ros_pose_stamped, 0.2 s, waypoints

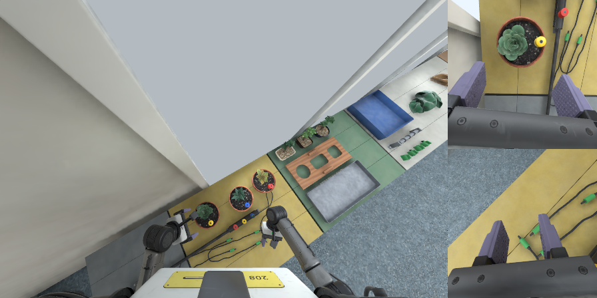R 46 -227 141, -80 14 -59, 18 98 0, 44. L 152 150 293, 17 -38 -91, -92 -39 -1, 94. Base. Head 0 69. Camera 216 0 1022, 36 0 -93, 0 -100 0
right_pose: {position: {x: 0.0456, y: -0.2271, z: 0.1408}, orientation: {x: -0.078, y: -0.887, z: -0.041, w: 0.452}}
right_gripper: {position: 0.0440}
left_pose: {position: {x: 0.1519, y: 0.1502, z: 0.2927}, orientation: {x: 0.813, y: -0.541, z: 0.182, w: 0.114}}
left_gripper: {position: 0.0940}
base: {forward: 0.0000, left: 0.0000, turn_left: 0.000}
head: {pan: -0.002, tilt: 1.199}

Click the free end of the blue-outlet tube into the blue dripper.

right_pose: {position: {x: 0.0475, y: -0.2294, z: 0.1319}, orientation: {x: -0.033, y: -0.907, z: -0.026, w: 0.419}}
right_gripper: {position: 0.0170}
left_pose: {position: {x: 0.1522, y: 0.1503, z: 0.2927}, orientation: {x: 0.813, y: -0.541, z: 0.182, w: 0.114}}
base: {forward: 0.0000, left: 0.0001, turn_left: 0.000}
